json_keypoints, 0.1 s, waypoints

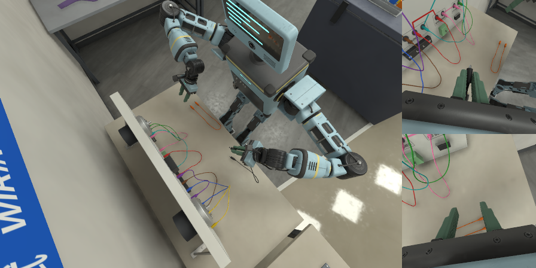R 413 -192 232, 42 -4 -91, -9 -100 1, 44. L 400 238 284, 28 -69 -67, -93 -38 0, 11. Base. Camera 681 352 1133, -22 -30 -93, -80 60 -1
{"right": {"points": [362.7, -186.3, 340.9, 415.8, -160.0, 231.8, 409.9, -223.3, 232.2]}, "left": {"points": [366.7, 320.3, 364.2, 386.1, 231.9, 283.9, 414.9, 243.6, 284.0]}, "base": [0.0, 0.0, 0.000]}

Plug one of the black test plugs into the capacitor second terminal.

{"right": {"points": [380.3, -121.4, 327.1, 419.7, -99.8, 211.3, 403.4, -161.2, 211.8]}, "left": {"points": [344.9, 298.2, 454.2, 390.2, 220.3, 374.3, 406.3, 232.2, 374.4]}, "base": [-0.4, 0.0, 0.000]}
